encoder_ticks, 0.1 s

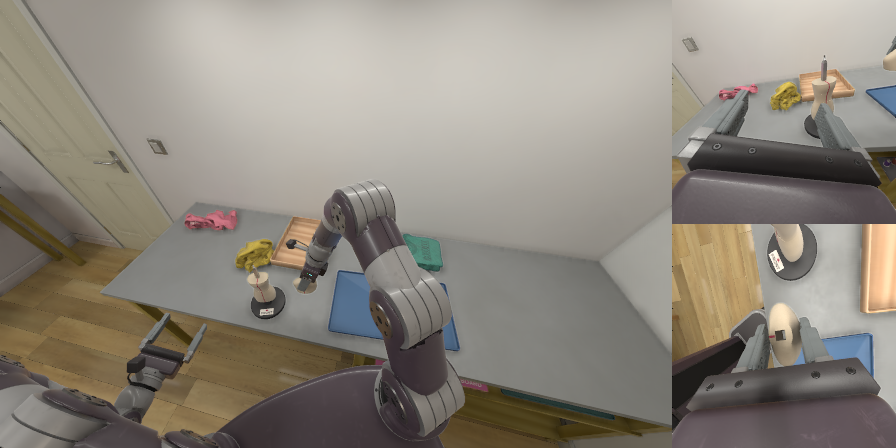R joints -8 30 19 102 46 28 86, 458 -55 247, 8 35 -93, 88 -46 -9, 43. L joints 54 53 26 115 -79 -89 145, 412 301 267, 90 -43 -7, -43 -83 -35, 94. Torso joints 819. Base. Head -18 43. Camera 21 -24 920, 69 -23 -69, -31 -95 0
1954,2389,2267,3213,2572,2365,3023,43,2664,2653,2341,3362,1149,1040,3698,94,819,0,0,2048,1841,2543

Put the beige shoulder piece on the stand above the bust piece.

1927,2406,2241,3176,2558,2404,3043,39,2664,2653,2340,3361,1148,1040,3699,94,819,0,0,2048,1841,2543
